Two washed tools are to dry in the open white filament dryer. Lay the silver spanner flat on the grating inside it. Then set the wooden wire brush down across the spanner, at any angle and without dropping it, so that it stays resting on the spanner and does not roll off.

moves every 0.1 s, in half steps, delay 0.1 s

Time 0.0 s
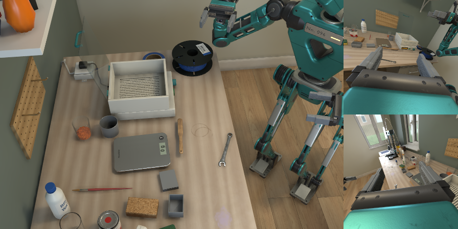C547 R533712556467507406406501533094e550778631 L611748487405507530529492595094e730771487

hold
R497504484504500499500
R492510461508500498500
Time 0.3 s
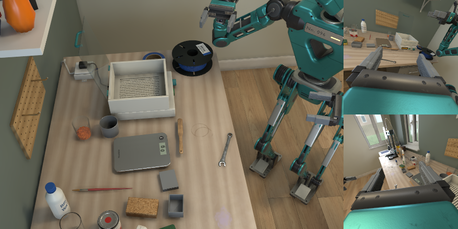C547 R533712555467507406406501533094e550778631 L611748487405507530529492595094e730771487

R487524437513500496500
R484544421517498495495
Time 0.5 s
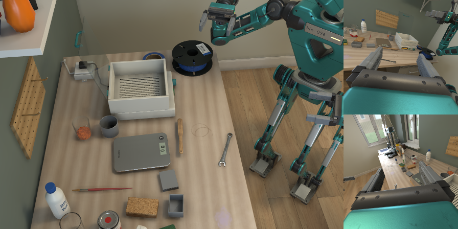C547 R532714549467511406406501533094e548776631 L611748487405507530529492595094e730771487

R484562415519498494500
R489572418519500494485
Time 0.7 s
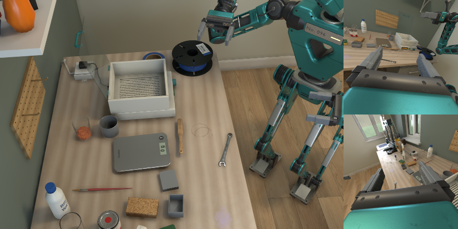C547 R530719540468519407405501532093e545772630 L611748487405507530529492595094e730771487

R501582429519500494500
R517590440519498494490e509522468
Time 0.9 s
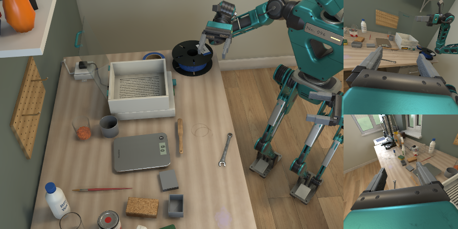C547 R529728531469526409405500533079e544772627 L611748487405507530529492595094e730771487

R528594449521498493500
R535598458521500493490
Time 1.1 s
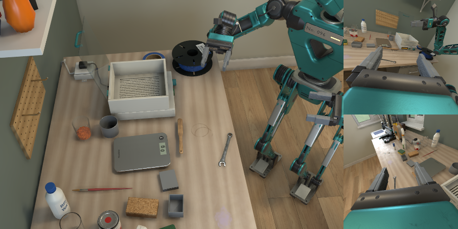C547 R532738525470534411405500532071e545774623 L611748487405507530529492595094e730771487

R539598463521500493500
R537600465520498492489
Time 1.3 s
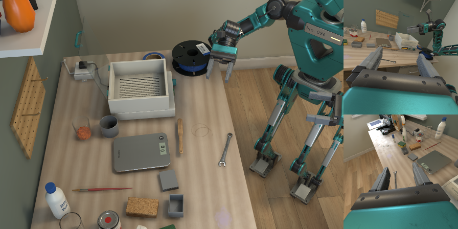C547 R536749520471542414405500532061e546777621 L611748487405507530529492595094e730771487

R528600462522498491500
R520598456523498493494
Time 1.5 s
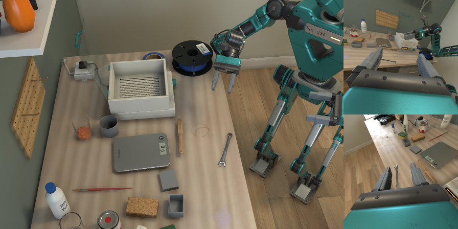C547 R540760516473550418405500531051e549780618 L611748487405507530529492595094e730771487

R514596450521498493500
R509598449521500493500
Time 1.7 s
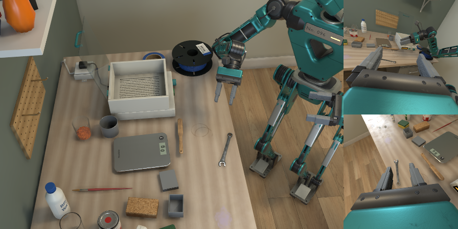C547 R541771511475557422405500531046e550782615 L611748487405507530529492595094e730771487

R509596449523500493500
R509594449523498493500
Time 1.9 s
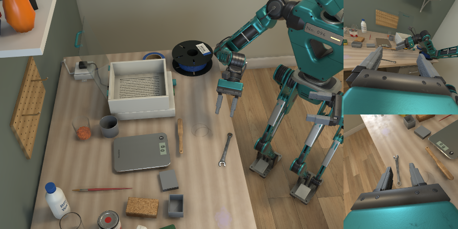C547 R542782505477564427405500531046e552784610 L611748487405507530529492595094e730771487

R509594447521498493500
R508590445519500494500
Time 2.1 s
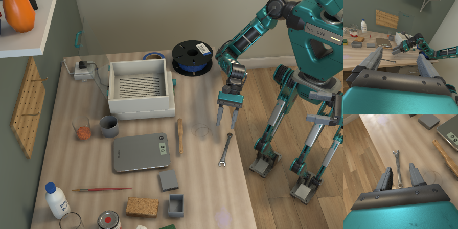C547 R543793499479571433405500530046e554785604 L611748487405507530529492595094e730771487

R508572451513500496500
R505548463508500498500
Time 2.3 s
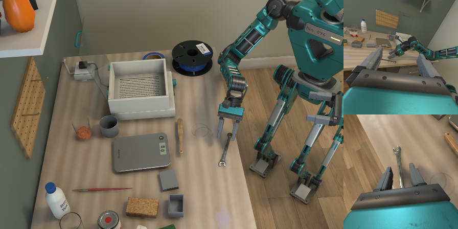C547 R544803493480576438405500530046e556786598 L611748487405507530529492595094e730771487

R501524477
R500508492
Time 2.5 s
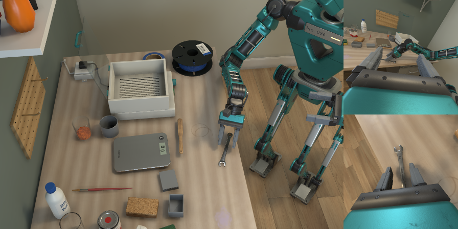C547 R545807489481578440405500530046e558786593 L611748487405507530529492595094e730771487

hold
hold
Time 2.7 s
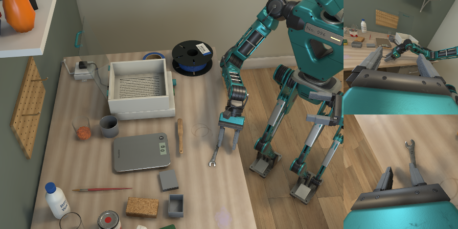C547 R545808489481578440405499530046e558786592 L611748487405507530529492595094e730771487

R497498499
R481496500
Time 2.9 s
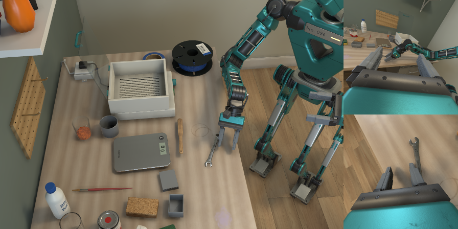C547 R545808489481578440405500530046e558786592 L611748487405507530529492595094e730771487

R462496499
R454500500500498500500e491492499
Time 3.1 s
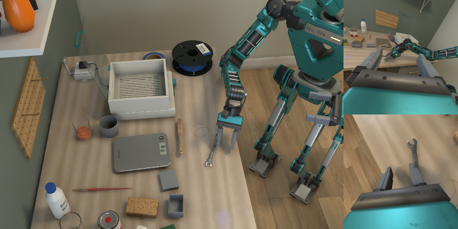C547 R542807489481578440405500530046e558786592 L611748487405507530529492595094e730771487

R458502499
R475502500
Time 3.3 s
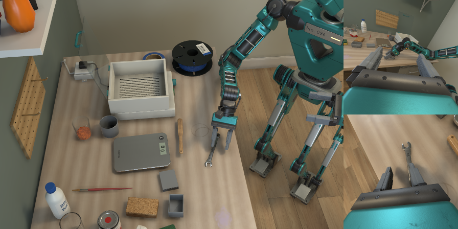C547 R537807489482578440404500529046e557785592 L611748487405507530529492595094e730771487

hold
R500500500
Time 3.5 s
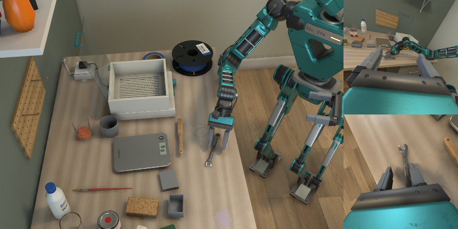C547 R535808489482578440404500529046e556784592 L611748487405507530529492595094e730771487

hold
R500500500
R493498498
R485496498
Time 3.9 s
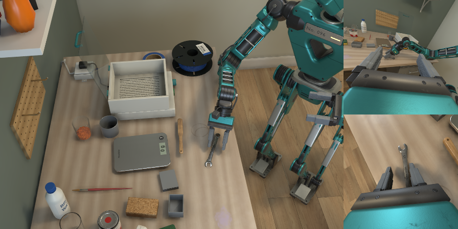C547 R535808489482578440404500529046e556784592 L611748487405507530529492595094e730771487

R482500497
R484504497
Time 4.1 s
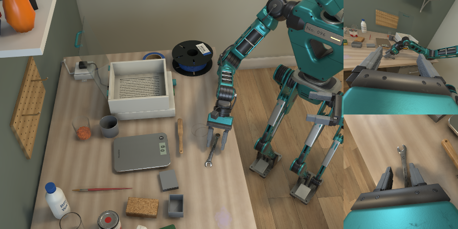C547 R533807488481578440404500529046e555784592 L611748487405507530529492595094e730771487

R491502497
hold
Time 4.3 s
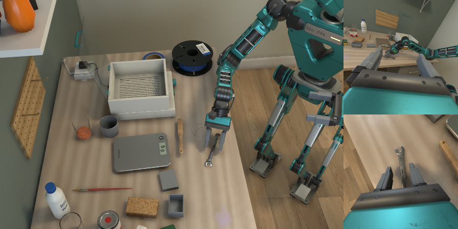C547 R531808488482578440404500529046e555783591 L611748487405507530529492595094e730771487

hold
hold
R500502500500500500496
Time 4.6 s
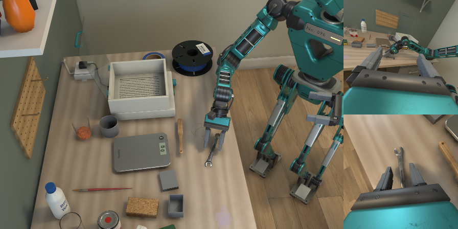C547 R531808488482578440404500529046e555783591 L611748487405507530529492595094e730771487

R500508500
R500512500500500500491
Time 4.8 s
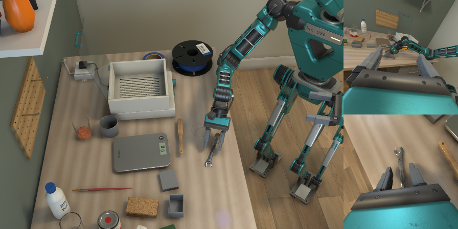C547 R531808488481578440404500529046e555783591 L611748487405507530529492595094e730771487

R500512500
R500510500500500500496
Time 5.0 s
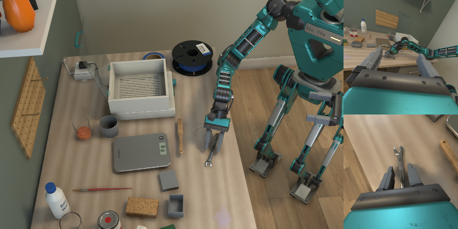C547 R531809488482578440404500529037e555783591 L611748487405507530529492595094e730771487

R500510500
R500512500
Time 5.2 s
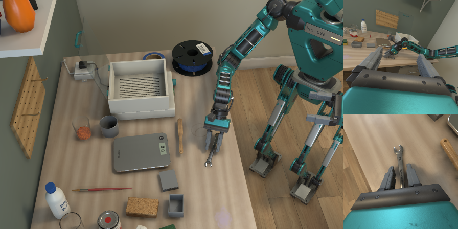C547 R531810488482578440404500529033e555784591 L611748487405507530529492595094e730771487

R500512500
R500512500
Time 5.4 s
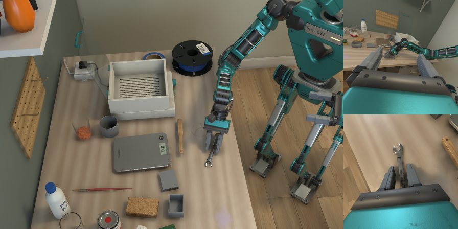C547 R531812488481577440404500529033e556784592 L611748487405507530529492595094e730771487

R500516500
R500500500
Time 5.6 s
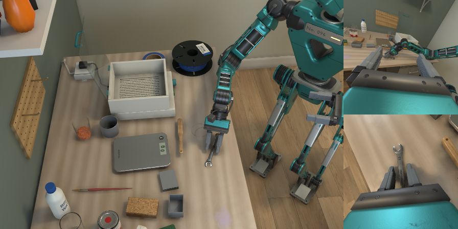C547 R531812488481577439404500529033e556784592 L611748487405507530529492595094e730771487

hold
hold
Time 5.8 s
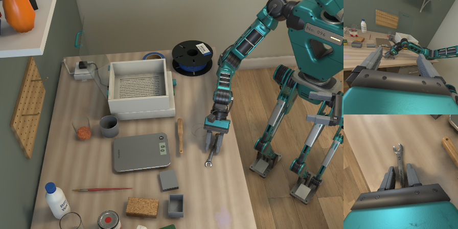C547 R531812488482578440404500529033e556784592 L611748487405507530529492595094e730771487

hold
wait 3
R500500500500500500467
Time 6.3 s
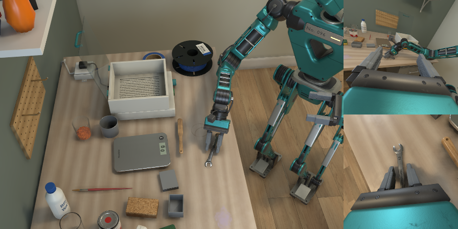C547 R531812488482578440404500529033e556784592 L611748487405507530529492595094e730771487

hold
hold
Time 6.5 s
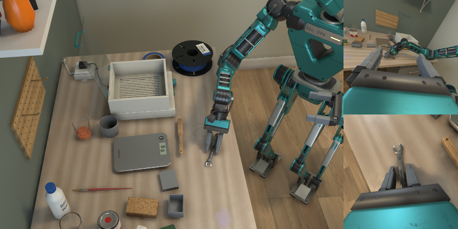C547 R531812488482578440404500529025e556784592 L611748487405507530529492595094e730771487

hold
hold
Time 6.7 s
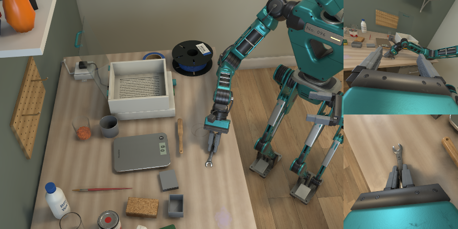C547 R531812488482578440404500529013e556784592 L611748487405507530529492595094e730771487

hold
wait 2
R495484506
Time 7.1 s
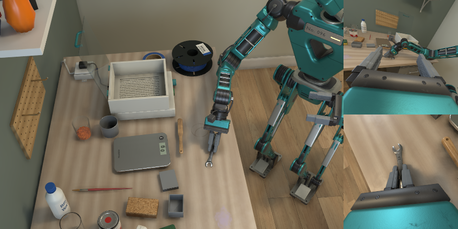C547 R531812488482578440404500529013e556784592 L611748487405507530529492595094e730771487

R489464512
R476440522500502500500
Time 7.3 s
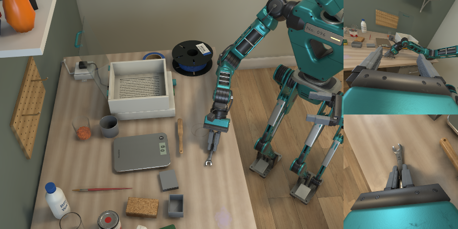C547 R530809489482578440404500529013e555784592 L611748487405507530529492595094e730771487

R462422533500504500500
R452416542500504500500
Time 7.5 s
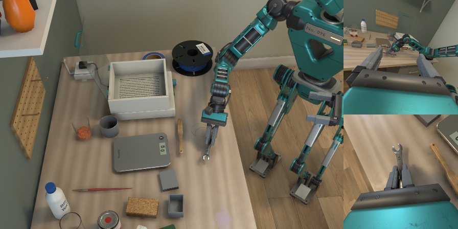C547 R527802492481578440405500530013e553782593 L611748487405507530529492595094e730771487

R446420548500504500500
R441430554500504500500
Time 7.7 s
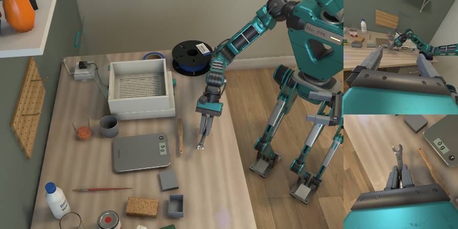C547 R521792497480578440405500532013e549778596 L611748487405507530529492595094e730771487

R437436560500504500500
R434442563500504500500e477474532
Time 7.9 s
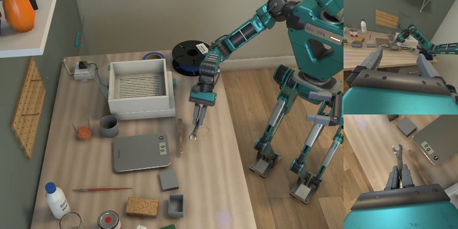C547 R514785503479578441406500533013e545774599 L611748487405507530529492595094e730771487

R428448564500504500500
R427458567500504500500
